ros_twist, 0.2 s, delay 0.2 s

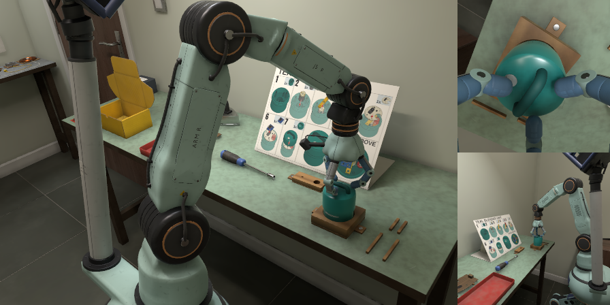R 368 -147 105, -7 -2 -100, 100 2 -7, 45, tips 0 -31 133, 26 15 132, -26 15 132. Base. Camera -364 -526 687, 60 63 -50, 68 -73 -10

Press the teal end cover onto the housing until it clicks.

twist: {linear: {x: -0.053, y: 0.019, z: 0.148}, angular: {x: -0.09, y: -0.30, z: 0.00}}
gripper: {position: 0.045}
thumb: {thumb_x: 0.000, thumb_y: 0.000, thumb_z: 0.000}
index: {index_x: 0.000, index_y: 0.000, index_z: 0.000}
middle: {middle_x: 0.000, middle_y: 0.000, middle_z: 0.000}
cmd_vel: {linear: {x: 0.000, y: 0.000}, angular: {z: 0.00}}
